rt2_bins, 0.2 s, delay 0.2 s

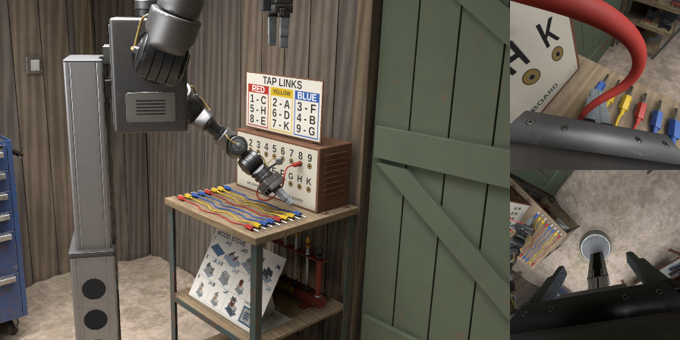R 378 -77 1444, 0 0 -100, 0 -100 0, 110. L 557 388 847, 63 -44 -64, -64 -76 -11, 0. Base. Camera 1 -1576 1510, 20 94 -26, 98 -21 2

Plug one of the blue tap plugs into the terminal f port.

0 128 128 128 128 128 128 0 133 124 118 128 128 128 185 128 128 128
